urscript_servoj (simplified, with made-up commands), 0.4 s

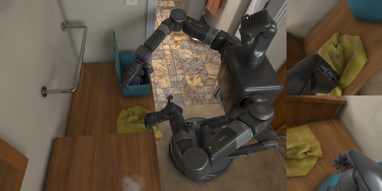R joints 111 30 -108 88 88 -54 31, 582 -86 160, -14 -7 -99, 86 49 -16, 50, tips 15 14 125, 21 79 125, 4 79 126, -13 80 121, -27 82 109. L joints 86 37 -105 117 33 -71 89, 470 88 25, 0 0 -100, -99 12 0, 0, tips 13 -40 125, 19 -52 126, 4 -50 126, -13 -47 122, -28 -49 109. Torso joints 198. Base. Camera 544 628 1021, -2 -60 -80, -100 -1 3
right: servoj([1.9322, 0.5172, -1.8857, 1.5285, 1.5293, -0.9430, 0.5409])
right: rq_move(121)
right: set_thumb([0.015, 0.014, 0.125])
right: set_index([0.021, 0.079, 0.125])
right: set_middle([0.004, 0.079, 0.126])
right: set_ring([-0.013, 0.080, 0.121])
right: set_little([-0.027, 0.082, 0.109])
left: servoj([1.5046, 0.6397, -1.8291, 2.0420, 0.5694, -1.2335, 1.5526])
left: rq_move(255)
left: set_thumb([0.013, -0.040, 0.125])
left: set_index([0.019, -0.052, 0.126])
left: set_middle([0.004, -0.050, 0.126])
left: set_ring([-0.013, -0.047, 0.122])
left: set_little([-0.028, -0.049, 0.109])
set_torso([0.198])
set_base([0.000, 0.000, 0.0000])

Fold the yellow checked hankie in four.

right: servoj([1.9125, 0.3227, -1.9506, 1.4373, 1.3971, -0.9548, 0.9564])
left: servoj([1.5083, 0.6410, -1.8274, 2.0461, 0.5721, -1.2362, 1.5518])
left: set_thumb([0.018, -0.069, 0.112])
left: set_index([0.020, -0.035, 0.119])
left: set_middle([0.005, -0.041, 0.122])
left: set_little([-0.027, -0.049, 0.109])
set_torso([0.197])
set_base([0.000, 0.000, -0.0001])
